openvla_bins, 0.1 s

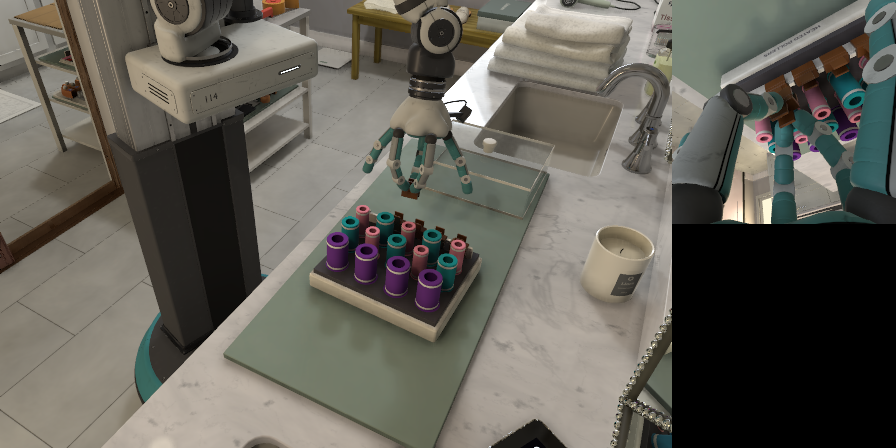R 134 -73 938, -9 92 39, -37 33 -87, 14, tips 0 -15 146, 93 -30 144, 9 12 146, -9 12 146, -92 -30 144. Base. Camera 672, 0 -78 -62

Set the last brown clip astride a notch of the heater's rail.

115 132 132 129 137 135 0 128 128 128 128 128 128 128 128 128 128 128 128 128 128 128 128 128 128
